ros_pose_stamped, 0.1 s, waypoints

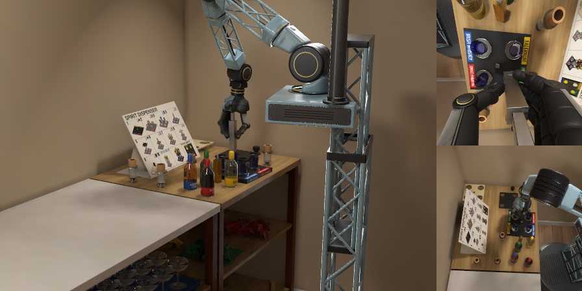R 448 -357 177, 8 -1 -100, 97 -24 8, 21, tips 0 -20 175, 30 15 176, 0 24 179, -30 15 176. Base. Camera -311 2367 827, 28 -93 -24, -96 -29 1
pose: {position: {x: 0.4476, y: -0.3570, z: 0.1768}, orientation: {x: 0.788, y: 0.614, z: 0.029, w: 0.030}}
gripper: {position: 0.0209}
thumb: {thumb_x: 0.0000, thumb_y: -0.0201, thumb_z: 0.1747}
index: {index_x: 0.0303, index_y: 0.0152, index_z: 0.1763}
middle: {middle_x: 0.0000, middle_y: 0.0241, middle_z: 0.1791}
ring: {ring_x: -0.0303, ring_y: 0.0153, ring_z: 0.1760}
base: {forward: 0.0000, left: 0.0000, turn_left: 0.000}

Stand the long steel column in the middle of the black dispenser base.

pose: {position: {x: 0.4174, y: -0.3326, z: 0.1398}, orientation: {x: 0.794, y: 0.605, z: 0.038, w: 0.037}}
gripper: {position: 0.0069}
thumb: {thumb_x: 0.0000, thumb_y: -0.0144, thumb_z: 0.1726}
index: {index_x: 0.0303, index_y: 0.0159, index_z: 0.1763}
middle: {middle_x: 0.0000, middle_y: 0.0116, middle_z: 0.1749}
ring: {ring_x: -0.0303, ring_y: 0.0154, ring_z: 0.1758}
